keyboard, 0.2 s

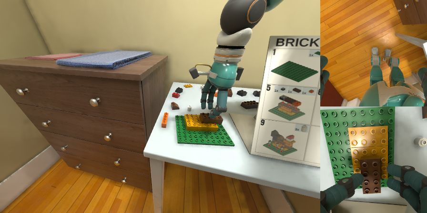R 160 191 283, 0 100 3, 6 -3 100, 33, tips 0 -23 143, 12 27 146, -12 27 146. L -265 -132 -16, 0 100 0, 70 0 72, 126, tips 0 75 145, 12 -74 147, -12 -74 147. Base. Head -46 32. Camera 257, 0 53 85, 100 0 0

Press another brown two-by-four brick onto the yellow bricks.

R> d5 r9 w20 e4 z8 thumb 0 -7 1 index 0 3 0 middle 0 3 0
